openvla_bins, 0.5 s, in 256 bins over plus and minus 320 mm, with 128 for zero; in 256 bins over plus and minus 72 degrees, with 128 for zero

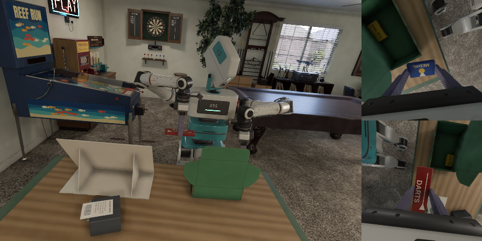R -3 56 1060, -9 92 38, 1 38 -92, 49. L 334 200 1067, 7 93 35, 30 -36 88, 89. Base. Camera 1548, 9 -92 -38

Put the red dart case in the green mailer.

128 128 128 128 128 128 78 114 135 115 119 179 151 158 128 128 128
